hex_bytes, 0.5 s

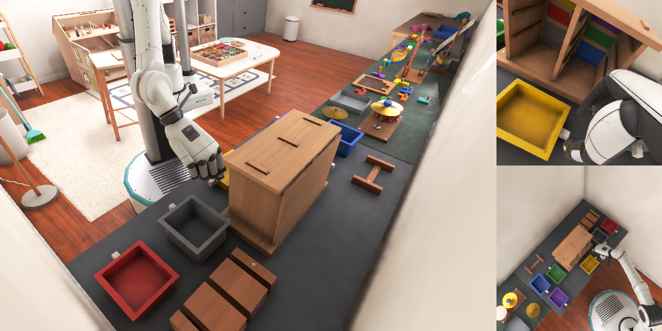R -89 554 597, 10 99 13, 76 1 -66, 30, tips 21 31 176, 21 102 178, 9 62 105, -14 57 94, -30 56 85. Base. Camera 632, 4 66 75, 100 -6 0

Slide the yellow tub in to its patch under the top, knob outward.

8257E7A197EA814819EC68008B68007FA760801800800800800800800800800800800800800
